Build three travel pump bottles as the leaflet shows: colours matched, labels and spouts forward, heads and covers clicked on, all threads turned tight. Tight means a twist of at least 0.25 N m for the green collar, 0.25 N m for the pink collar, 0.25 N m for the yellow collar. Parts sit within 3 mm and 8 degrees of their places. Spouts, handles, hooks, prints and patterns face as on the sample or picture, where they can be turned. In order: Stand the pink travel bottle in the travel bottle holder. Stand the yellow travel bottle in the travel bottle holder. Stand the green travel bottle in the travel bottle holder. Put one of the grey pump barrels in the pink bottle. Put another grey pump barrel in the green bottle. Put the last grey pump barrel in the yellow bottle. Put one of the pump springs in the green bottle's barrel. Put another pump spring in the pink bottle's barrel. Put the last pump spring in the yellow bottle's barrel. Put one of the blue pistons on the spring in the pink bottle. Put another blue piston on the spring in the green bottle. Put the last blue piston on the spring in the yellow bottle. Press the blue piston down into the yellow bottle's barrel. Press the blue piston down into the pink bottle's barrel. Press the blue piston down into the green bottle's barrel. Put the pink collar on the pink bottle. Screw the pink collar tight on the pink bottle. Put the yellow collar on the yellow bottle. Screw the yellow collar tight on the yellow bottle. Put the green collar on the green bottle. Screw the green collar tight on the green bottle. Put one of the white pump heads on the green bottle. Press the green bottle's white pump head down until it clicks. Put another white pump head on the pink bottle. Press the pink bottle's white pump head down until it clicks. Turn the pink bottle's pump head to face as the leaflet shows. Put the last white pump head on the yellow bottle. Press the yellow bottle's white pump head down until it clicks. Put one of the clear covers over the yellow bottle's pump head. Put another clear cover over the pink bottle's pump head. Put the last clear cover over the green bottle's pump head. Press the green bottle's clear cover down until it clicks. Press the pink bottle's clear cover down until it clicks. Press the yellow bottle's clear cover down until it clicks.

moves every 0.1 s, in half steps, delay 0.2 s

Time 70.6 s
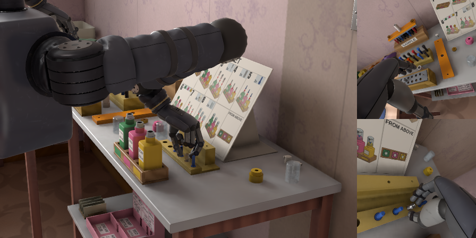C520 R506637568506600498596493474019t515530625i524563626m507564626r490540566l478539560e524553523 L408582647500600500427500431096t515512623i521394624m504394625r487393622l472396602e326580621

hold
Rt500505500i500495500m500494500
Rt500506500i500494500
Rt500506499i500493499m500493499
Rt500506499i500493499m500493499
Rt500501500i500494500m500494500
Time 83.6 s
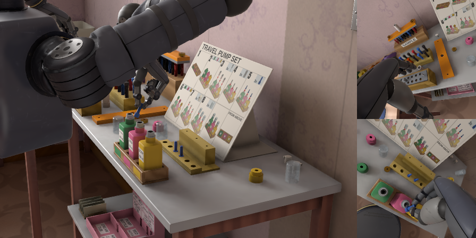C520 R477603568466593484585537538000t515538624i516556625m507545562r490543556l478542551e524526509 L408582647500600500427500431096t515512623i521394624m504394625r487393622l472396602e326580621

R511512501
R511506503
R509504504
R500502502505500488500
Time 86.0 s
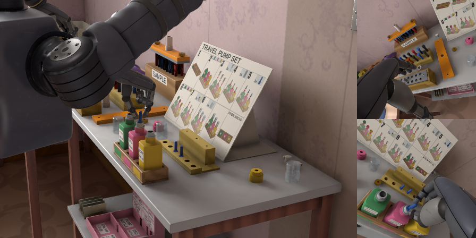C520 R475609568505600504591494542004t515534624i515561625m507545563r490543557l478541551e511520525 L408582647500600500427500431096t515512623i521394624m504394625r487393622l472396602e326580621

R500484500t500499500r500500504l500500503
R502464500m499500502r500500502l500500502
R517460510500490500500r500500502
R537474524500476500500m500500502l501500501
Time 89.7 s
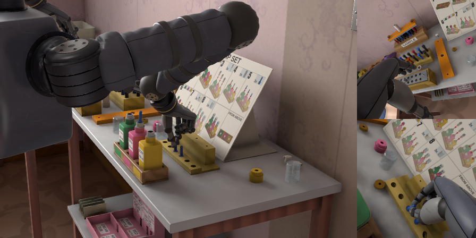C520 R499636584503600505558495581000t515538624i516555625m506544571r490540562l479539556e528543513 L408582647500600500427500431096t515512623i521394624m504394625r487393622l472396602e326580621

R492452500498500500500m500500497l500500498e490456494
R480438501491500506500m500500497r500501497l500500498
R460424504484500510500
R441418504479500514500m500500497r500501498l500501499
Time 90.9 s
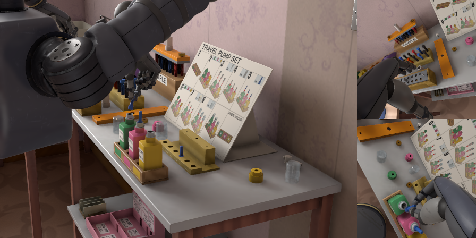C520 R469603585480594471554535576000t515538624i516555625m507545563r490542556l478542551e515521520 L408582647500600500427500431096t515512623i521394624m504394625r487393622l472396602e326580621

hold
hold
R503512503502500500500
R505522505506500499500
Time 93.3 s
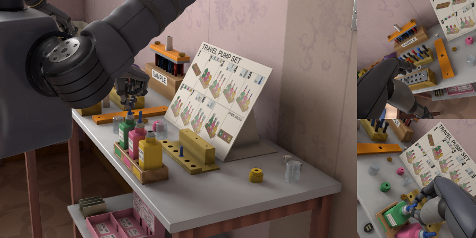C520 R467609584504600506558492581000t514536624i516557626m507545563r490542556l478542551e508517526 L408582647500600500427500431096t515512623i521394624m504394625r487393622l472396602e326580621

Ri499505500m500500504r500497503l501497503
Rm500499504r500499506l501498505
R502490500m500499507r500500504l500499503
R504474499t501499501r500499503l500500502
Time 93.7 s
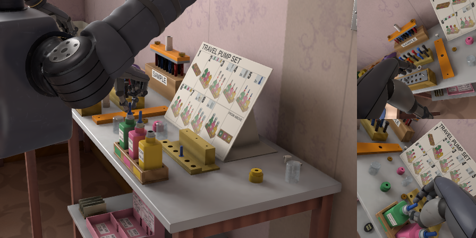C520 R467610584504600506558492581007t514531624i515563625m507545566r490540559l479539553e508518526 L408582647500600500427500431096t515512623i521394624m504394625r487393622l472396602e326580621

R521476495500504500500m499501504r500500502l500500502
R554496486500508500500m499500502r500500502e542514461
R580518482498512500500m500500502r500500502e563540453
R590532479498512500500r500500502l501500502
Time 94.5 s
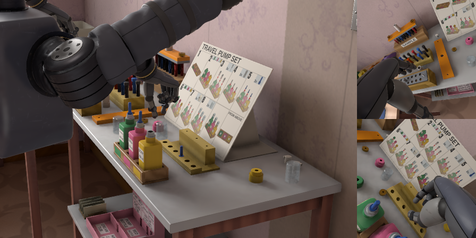C520 R489613579504600505566494575008t515530625i515563626m507544574r490540565l479539559e521523513 L408582647500600500427500431096t515512623i521394624m504394625r487393622l472396602e326581621

R548564488500506500500
R527556493500504500500
R512536497
R502514500
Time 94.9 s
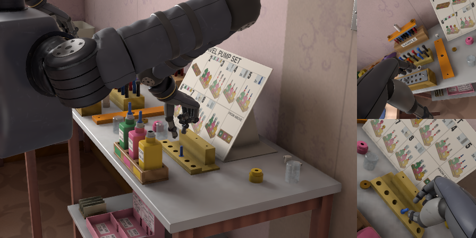C520 R502626576504600504571495571008t515530625i515563626m506544574r490540566l479539559e528533508 L408582647500600500427500431096t515512623i521394624m504394625r487393622l472396602e326580621

hold
hold
hold
R500512500
R499526502
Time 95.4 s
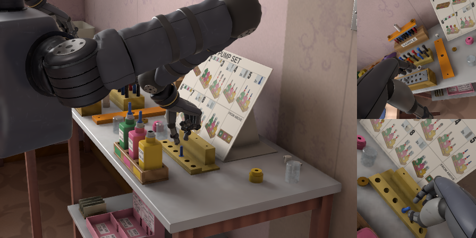C520 R502629576504600504571495570008t515530625i515563626m506544574r490540566l479539559e529536508 L408582647500600500427500431096t515512623i521394624m504394625r487393622l472396602e326580621

R499530502
R500526500e505528505
R501516498
hold
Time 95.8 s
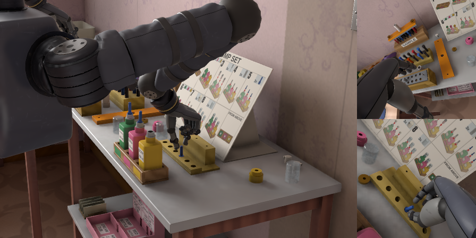C520 R502634576504600504571495570008t515530625i515563626m506544574r490540566l479539559e529540510 L408582647500600500427500431096t515512623i521394624m504394625r487393622l472396602e326580621

R500500500
hold
hold
hold
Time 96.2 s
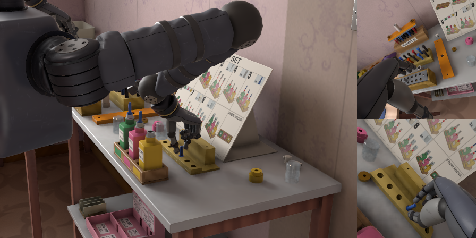C520 R502636576504600504571495570008t515530625i515563626m506544574r490540566l479539559e529542510 L408582647500600500427500431096t515512623i521394624m504394625r487393622l472396602e326580620

Rt500506500i501495500
hold
Rt500506500i501494500
Rt500506500i500495500
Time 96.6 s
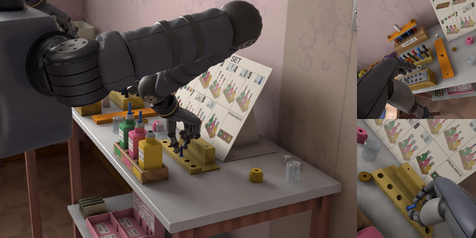C520 R502636576504600504571495570004t515533625i516561626m506544574r490540566l479539559e529542510 L408582647500600500427500431096t515512623i521394624m504394625r487393622l472396602e326580620

Rt500506500i500495500
Rt500504499i500496499
Rt501508496i502491496m500500498r500500499l500500499
Rt502514494i503486494m500500497r500500497l501500497
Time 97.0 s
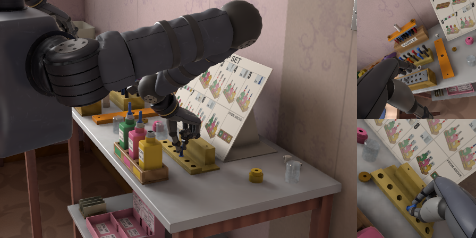C520 R502636576504600504571495570000t515538626i516557626m506544574r490540566l479539559e529542510 L408582647500600500427500431096t515512623i521394624m504394625r487393622l472396602e326580620

R500494500t502515494i503486494m500500497
R500482500m500500497r500500497l501501497
R500470498m500500497r500500497
R499460494500504502500m500500497l500500498
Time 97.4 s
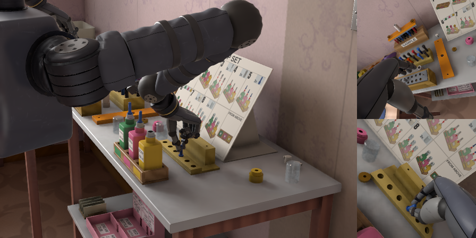C520 R502635576504600504571495570000t515538624i518556625m506544571r491540563l479539557e529542510 L408582647500600500427500431096t515512623i521394624m504394625r487393622l472396602e326580620

R493448487500514506500m500500497r500500497l500500498
R481432474500526515500
R474426461499538521500m500500497r499501497l500501498
R469428450496548526500
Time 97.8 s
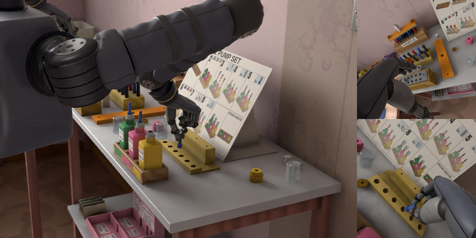C520 R501625574501600504576497565000t515539624i518556625m506544567r491540559l479540554e529536507 L408582647500600500427500431096t515512623i521394624m504394625r487393622l472396602e326580620

R465434445492554527500t503514495i501486495m500500497l500501498
R464444445490554527500e493464473
R464454447488552528500m500501498r500501499l500501499e492470475
R464460447485552529500e496480476
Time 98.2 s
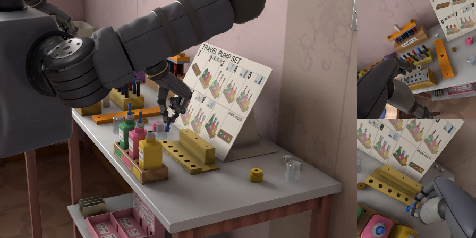C520 R493609562481598504594517529000t515539624i517556626m507544564r490541557l478541552e528526498 L408582647500600500427500431096t515512623i521394624m504394625r487393622l472396602e326580621

R469474452484546527500e499490482
R477492465488534519500r500502499
R486502479491520513500
R494504491495508505500
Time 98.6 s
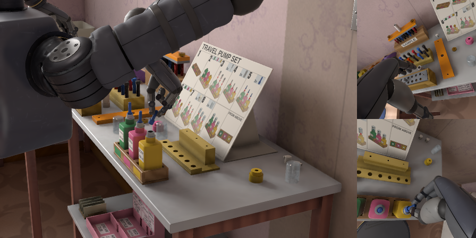C520 R486603553466594504594534498000t515539624i517556626m507545563r490541556l478542551e528523494 L408582647500600500427500431096t515512623i521394624m504394625r487393622l472396602e326580621

hold
R500500500
hold
R502506500
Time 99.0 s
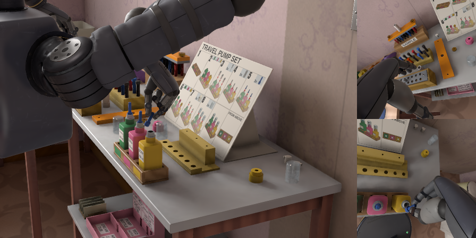C520 R484603551463593503593537492000t515539624i517556626m507545563r490543556l478542551e528524494 L408582647500600500427500431096t515512623i521394624m504394625r487393622l472396602e326580621

R504518501500500498500
R506520500499500496500
R510512499
R510508498t504514495
R510506498
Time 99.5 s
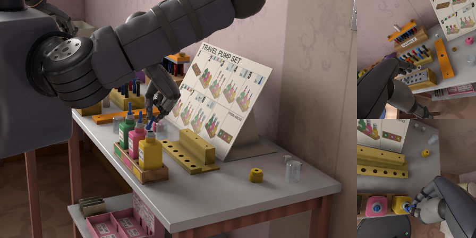C520 R485606551465593503593536492000t515539624i517556626m507545563r490543556l478542551e528525495 L408582647500600500427500431096t515512623i521394624m504394625r487393622l472396602e326580621

R504504499500500492500
R494502501498500476500
R482502502497500464500
R478502503496500460500
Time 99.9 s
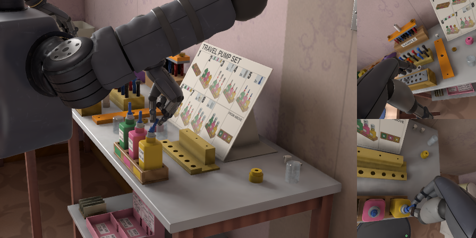C520 R487607551467594503594533492000t516538624i517556626m507545563r490543556l478542551e529525496 L408582647500600500427500431096t515512623i521394624m504394625r487393622l472396602e326580621

R480506503497500462500
R482512501497500462500
R485512500497500470500
R492508500
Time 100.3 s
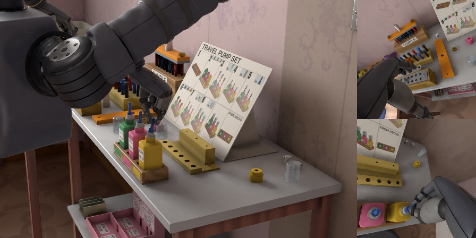C520 R484608551494600500599506491000t516539624i517556626m507545563r490543556l478542551e518519514 L408582647500600500427500431096t515512623i521394624m504394625r487393622l472396602e326580621

hold
R501506498500500500500
hold
hold
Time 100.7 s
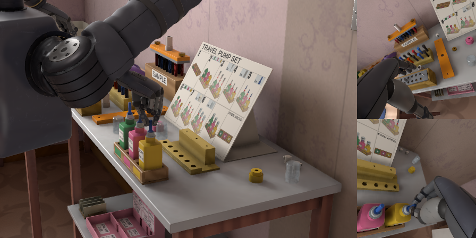C520 R483609551508600499599492491000t516539624i517556626m507545563r490543556l478542551e511518523 L408582647500600500427500431096t515512623i521394624m504394625r487393622l472396602e326580621

Rt501507498i500493497
Rt500501500i500499500
Rt500498500i500501500
Rt500497500i500502500
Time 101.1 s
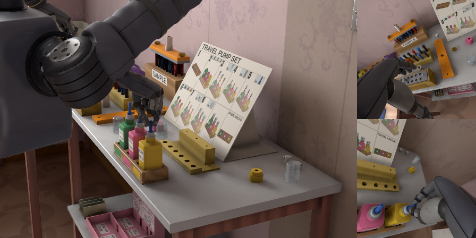C520 R483609551508600499599492491000t516539624i516556626m507545563r490543556l478542551e511518524 L408582647500600500427500431096t515512623i521394624m504394625r487393622l472396602e326580621

Rt500496500i500503500
Rt500494500i499506500m500500502r500499502l500499501
Rm500497504r500497503l500500503
Rm500500505r500498506l500499503
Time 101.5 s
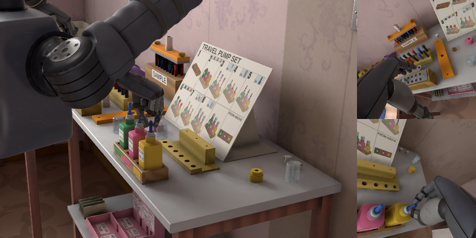C520 R483610551508600499599492491001t516535624i516559626m507545563r490543556l478542551e511519524 L408582647500600500427500431096t515512623i521394624m504394625r487393622l472396602e326580621

Rm500500504r500499504l501498505
Rm500502505l501498504
R500492500m500500506r500500502l500500503
R500478500m500499504r500500502l500500502e497480486
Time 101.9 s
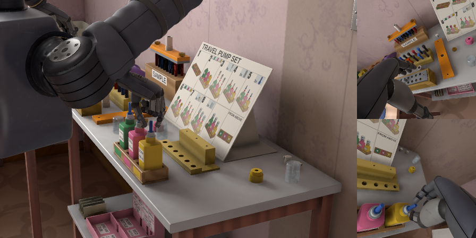C520 R483610551508600499599492491008t516531624i515564626m507544568r490540561l478540555e511519524 L408582647500600500427500431096t515512623i521394624m504394625r487393622l472396602e326580621

R500466500m500499503r500500502l500500502
R500462498r500500502
R500472500r500500502
R500488500r500500502
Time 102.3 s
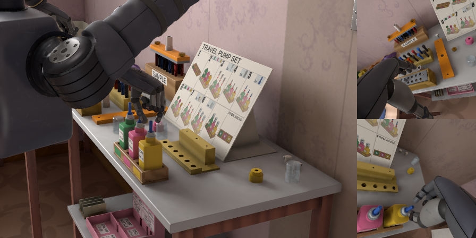C520 R483606551508600499599492491008t516530624i515564626m507543573r490540564l478539559e510516521 L408582647500600500427500431096t515512623i521394624m504394625r487393622l472396602e326580621

hold
R500500500
hold
Rt504501500i500502500m499500501
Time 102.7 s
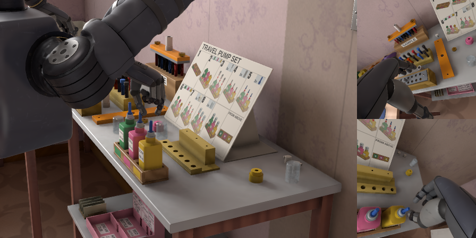C520 R483602551508600499599492491008t516530624i515564626m507543574r490540566l478539559e510514519 L408582647500600500427500431096t515512623i521394624m504394625r487393622l472396602e326580621

Rt527513497i499525500m499500514r500499505l500500501
Rt545532485i502552492m497529546r498509534l500500517
Rt543548469i507566477m497582543r495551553l492522541
Rt518554458i509549474m497601512r493595529l481566535
Rt495543464i509526480m501572484r495586499l481579506
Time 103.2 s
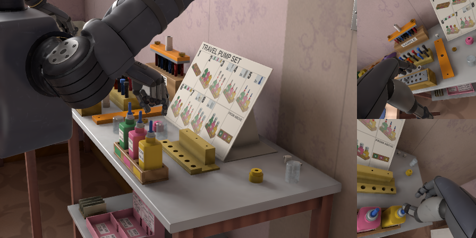C520 R483602551508600499599492491010t544543621i515591626m505546597r490539578l479538564e510514519 L408582647500600500427500431096t515512623i521394624m504394625r487393622l472396602e326580621

Rt490523480m502528483r498547482l486555485
Rt492510491i503504495m502510491l498521485
Rt495504498m500507493r499509492l502506494
R502504501501498496500l502503496
